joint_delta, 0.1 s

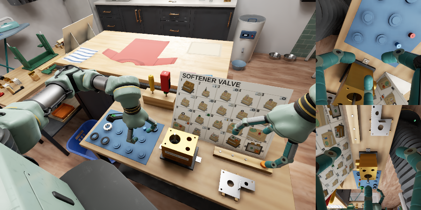R joints 101 41 -95 92 -99 99 32, 515 -176 243, -8 26 -96, -97 20 14, 110, tips 0 -63 147, 55 31 147, -55 31 147. L joints 71 46 -75 132 -142 122 118, 369 189 125, 0 0 -100, 22 97 0, 51, tips 0 34 134, 29 -17 135, -29 -17 135. Torso joints 448. Base. Camera 178 -125 651, 49 49 -72, 64 -76 -8

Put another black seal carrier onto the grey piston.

R500500500500500500500499i500500500m500500500 L438609500547488439473500t500501500i501500499m500500500 B500500500
